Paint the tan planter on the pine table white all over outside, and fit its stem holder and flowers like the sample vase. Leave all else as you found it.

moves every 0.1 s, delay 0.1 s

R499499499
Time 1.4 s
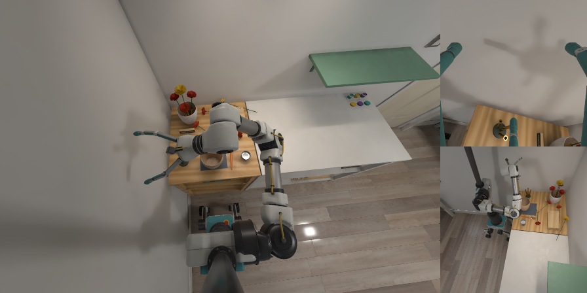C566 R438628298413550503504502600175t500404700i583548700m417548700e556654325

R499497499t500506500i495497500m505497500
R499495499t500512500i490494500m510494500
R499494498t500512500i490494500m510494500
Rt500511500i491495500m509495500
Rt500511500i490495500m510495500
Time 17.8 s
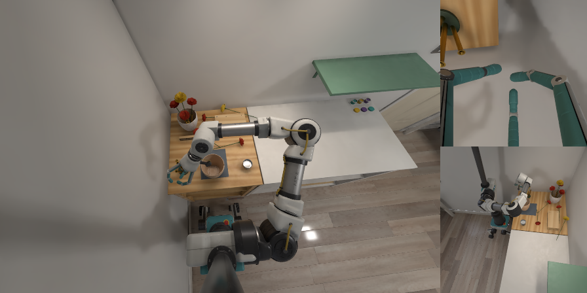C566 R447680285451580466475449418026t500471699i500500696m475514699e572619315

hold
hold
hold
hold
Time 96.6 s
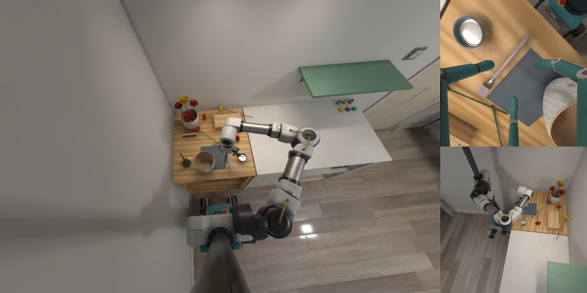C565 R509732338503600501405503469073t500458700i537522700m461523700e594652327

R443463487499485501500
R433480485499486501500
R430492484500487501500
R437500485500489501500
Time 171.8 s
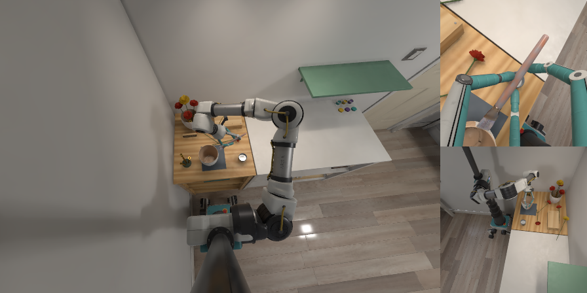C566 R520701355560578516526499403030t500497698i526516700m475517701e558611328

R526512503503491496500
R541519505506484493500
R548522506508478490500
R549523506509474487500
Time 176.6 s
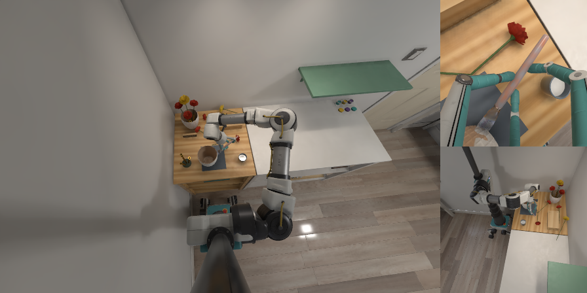C566 R513739366536590523554499416030t500497698i526516700m475517701e563631335

R494523496498500504500
R495516498499499503500
R492507505500493502500
R488503512500487501500
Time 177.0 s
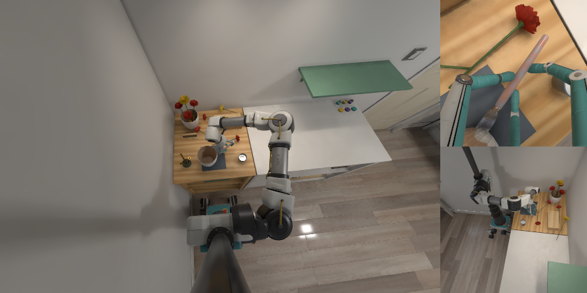C566 R511748364532593521555500416030t500497698i526516700m475517701e564637337

R483499518500482500500
R481499518500481500500
R482498515500484500500
R485497510500487500500
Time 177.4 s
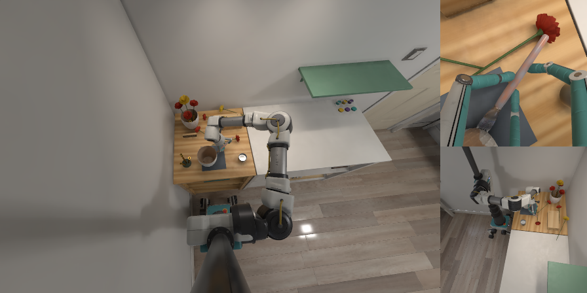C566 R506749370527593525569500427030t500497698i526516700m475517701e562638337

R491490506502492499500
R496482503503496498500e497488498
R499473502504499498500e497480496
R501468501504500497500e498478495
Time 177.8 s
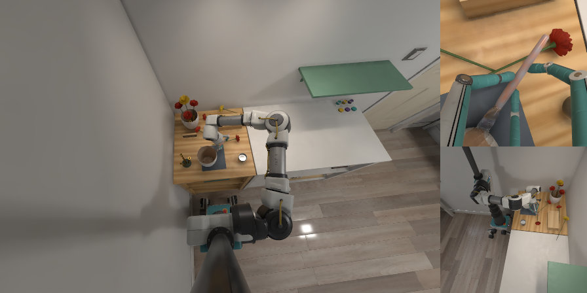C566 R502747373525592530577500436030t500497698i526516700m475517701e560636337

R501465501504500496500
R501464500504500496500
R500463499504501496500
R499462498505501495500
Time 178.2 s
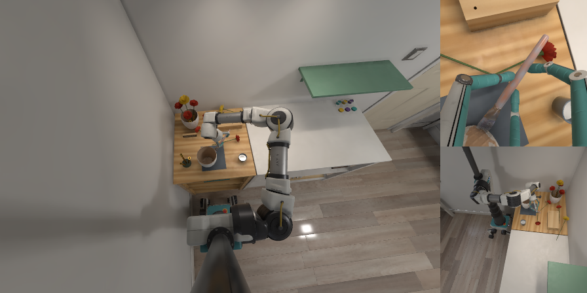C566 R503735374528590534577500436030t500497698i526516700m475517701e559628335

R498461497505500495500
R496460496505500495500
R495460495505500495500
R494461493505500495500
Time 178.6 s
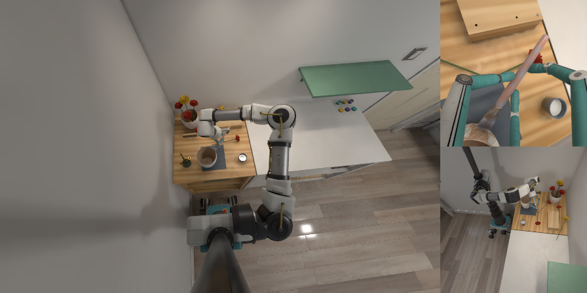C566 R503722374533586539577500436030t500497698i526516700m475517701e558620333

R494462493505500495500
R495463493505500496500
R498466496505500496500
R499470499504500496500e496482491
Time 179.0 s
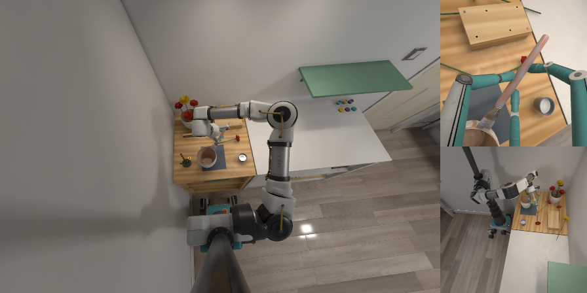C566 R502709373538581544577499436030t500497698i526516700m475517701e555613330

R500479501
hold
hold
hold
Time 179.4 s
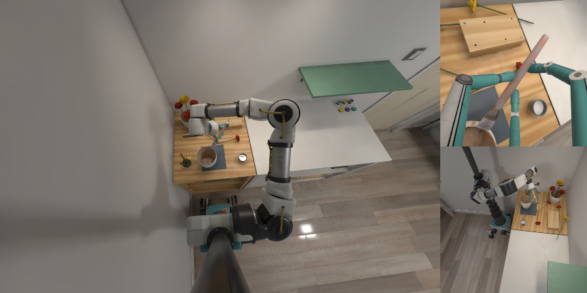C565 R502701373540578547577499436030t500497698i526516700m475517701e553608327

hold
R511504497502498499500
R525509496504495499500
R540515494507490498500
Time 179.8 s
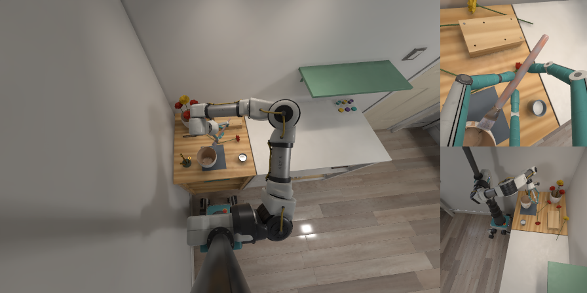C566 R503701373540578548577499436030t500497698i526516700m475517701e554608327

R549518492509487496500
R552519489511484495500
R552520487512483494500e539497488
R552521484513483493500
